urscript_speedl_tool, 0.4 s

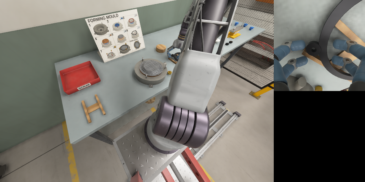R 313 476 685, -9 99 -7, 95 7 -31, 49, tips 18 -32 132, 18 32 131, -18 32 131, -18 -32 131. Base. Camera 490, 0 82 57, 100 0 0

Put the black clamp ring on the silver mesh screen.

speedl(in_tool([0.000, 0.000, 0.000, 0.00, 0.00, 0.00]), a=5)
rq_move(176)
set_thumb([0.000, 0.012, -0.003])
set_index([0.000, -0.014, -0.003])
set_middle([0.000, -0.014, -0.002])
set_ring([0.000, 0.014, -0.003])
set_base([0.000, 0.000, 0.000])
